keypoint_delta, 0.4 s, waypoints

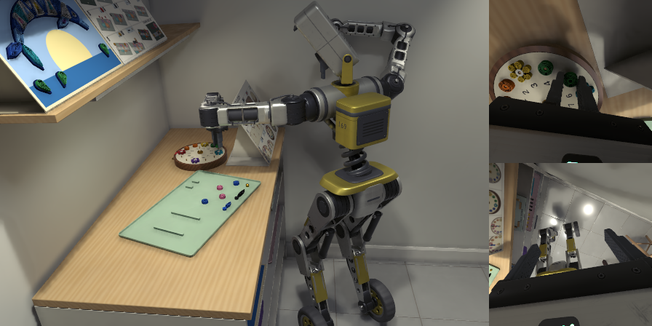R 372 521 1932, 0 100 0, 90 0 43, 110. L -175 767 1788, 0 100 0, 69 0 -72, 23. Base. Camera 823, -3 44 90, 100 7 0

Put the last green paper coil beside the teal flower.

L500507501497501503503501496
